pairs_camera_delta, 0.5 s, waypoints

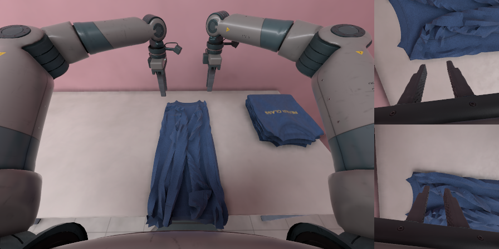R 115 -198 652, 0 66 75, 0 75 -66, 32. L -118 -173 638, 0 66 75, 0 75 -66, 45. Base. Head 0 49. Camera 1340, 0 -66 -75

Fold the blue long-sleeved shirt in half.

R: position x=-5 y=+27 z=+138 rotation rx=-4.6 ry=-0.1 rz=+0.1 grip=+10 | L: position x=+7 y=+8 z=+146 rotation rx=-4.1 ry=+0.2 rz=-0.1 grip=-3 | base forward=+0 left=+0 turn_left=+0.0
